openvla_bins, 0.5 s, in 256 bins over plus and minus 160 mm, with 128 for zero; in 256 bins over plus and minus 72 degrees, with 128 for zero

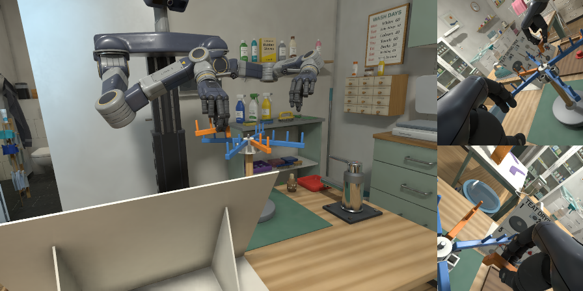R 2 -53 713, 3 100 9, 33 8 -94, 7, tips 15 36 124, 23 58 125, 7 58 125, -10 42 56, -22 41 51. L 272 -139 872, -13 99 -7, 49 13 86, 40, tips 15 -19 125, 24 -74 125, 6 -74 125, -10 -40 66, -21 -39 59. Base. Camera 402, -5 -97 -23

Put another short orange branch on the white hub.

158 137 148 132 128 134 0 128 128 128 128 128 128 128 128 128 128 128 128 128 128 128 128 128 128 128 128 128 105 128 128 128 128 128 128 128 128 128 128 128 128 128 128 128 128 128 128
